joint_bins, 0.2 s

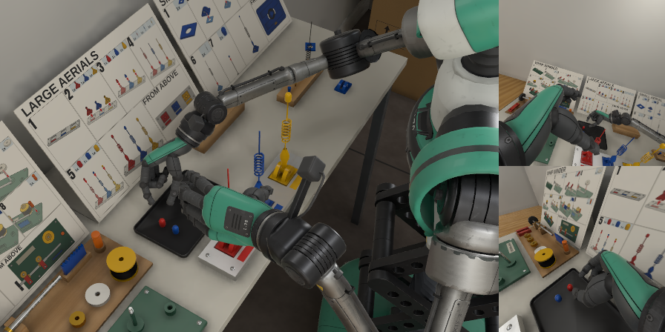R joints 56 19 -60 71 62 -37 39, 609 63 55, -12 65 -75, 98 18 0, 14, tips 15 26 124, 15 66 125, 7 44 74, -10 40 66, -22 39 59. L joints 9 40 37 137 85 -79 49, 408 246 371, 21 -80 -57, -98 -14 -17, 96, tips 15 12 123, 21 -106 124, 4 -106 125, -13 -107 122, -28 -104 102. Torso joints 237. Base. Camera 259 802 1081, 13 -64 -76, -98 -20 0

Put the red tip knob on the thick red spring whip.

126 123 127 122 126 132 127 38 128 128 128 128 128 128 128 128 128 128 128 128 128 128 128 128 128 128 128 128 128 128 255 128 128 128 128 128 128 128 128 128 128 128 128 128 128 128 128 128 128 128
